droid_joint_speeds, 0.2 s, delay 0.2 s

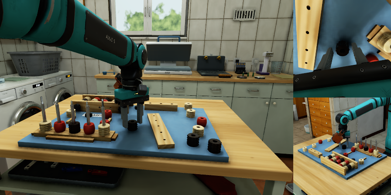R joints 15 -7 111 0 76 -57, 560 -135 926, 0 0 -100, -67 74 0, 50. Camera -37 -218 1180, 96 6 -26, 6 -100 0

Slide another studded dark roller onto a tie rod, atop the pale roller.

[0.01, 0.00, 0.00, 0.00, 0.00, -0.01, 0.77]
